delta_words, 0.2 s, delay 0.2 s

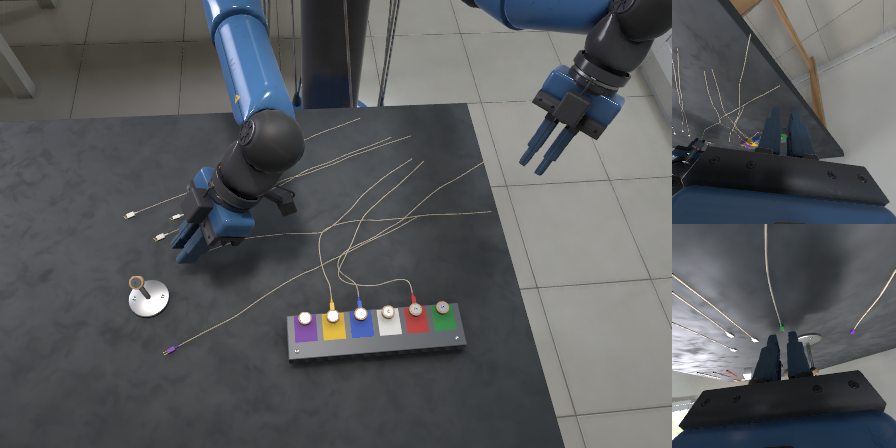R -180 660 314, -58 77 -28, 43 0 -90, 15. L 314 576 425, -27 91 -33, 77 1 -63, 14. Camera 691, 4 88 48, 100 -5 0

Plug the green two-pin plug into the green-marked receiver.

R left 2 down 12 near 1 tipaway 0
